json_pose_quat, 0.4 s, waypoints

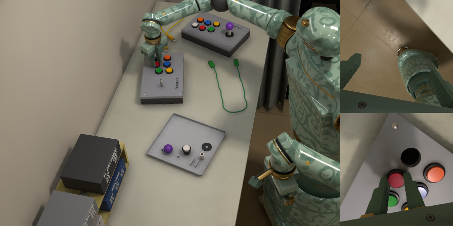R 565 -527 69, 1 0 -100, -88 -48 -1, 24. L 407 339 269, 0 0 -100, 0 -100 0, 110. Base. Camera 786 952 1426, -11 -65 -75, -96 26 -8
{"right": {"position": [0.565, -0.527, 0.069], "rotation": [0.002, -0.859, 0.512, -0.003], "gripper": 0.024}, "left": {"position": [0.407, 0.339, 0.269], "rotation": [0.001, 1.000, 0.000, 0.001], "gripper": 0.110}, "base": [0.000, 0.000, 0.000]}

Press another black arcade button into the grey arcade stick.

{"right": {"position": [0.565, -0.526, 0.068], "rotation": [0.002, -0.859, 0.512, -0.002], "gripper": 0.039}, "left": {"position": [0.409, 0.338, 0.269], "rotation": [0.000, 1.000, 0.000, 0.001]}, "base": [0.000, 0.000, 0.001]}
